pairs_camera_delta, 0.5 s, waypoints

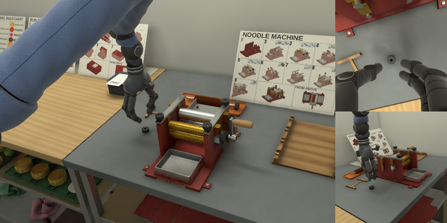R -96 7 1294, 10 85 52, -74 42 -53, 40, tips 0 -32 177, 15 31 178, -15 30 178. Base. Camera 760, -11 -85 -52

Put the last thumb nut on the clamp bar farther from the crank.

position x=+3 y=+18 z=+12 rotation rx=+0.2 ry=-3.2 rz=-1.9 grip=+1 thumb thumb_x=+0 thumb_y=+0 thumb_z=+0 index index_x=+0 index_y=+0 index_z=+0 middle middle_x=+0 middle_y=+0 middle_z=+0 | base forward=+0 left=+0 turn_left=+0.0
